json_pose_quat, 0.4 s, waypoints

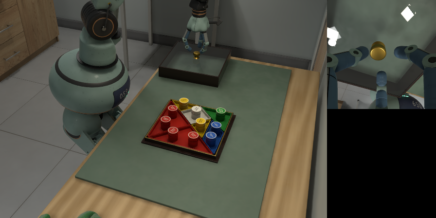R 276 278 112, 1 -1 -100, -6 -100 1, 45, tips 0 -31 146, 26 15 146, -27 16 146. Base. Camera 675 -1141 857, -29 75 -59, 93 37 0
{"arm": {"position": [0.276, 0.278, 0.112], "rotation": [0.005, 0.999, -0.031, 0.004], "gripper": 0.045, "thumb": [0.000, -0.031, 0.146], "index": [0.026, 0.015, 0.146], "middle": [-0.027, 0.016, 0.146]}, "base": [0.000, 0.000, 0.000]}

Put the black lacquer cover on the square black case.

{"arm": {"position": [0.275, 0.284, 0.105], "rotation": [-0.001, 1.000, -0.030, -0.001], "gripper": 0.046, "middle": [-0.027, 0.015, 0.147]}}
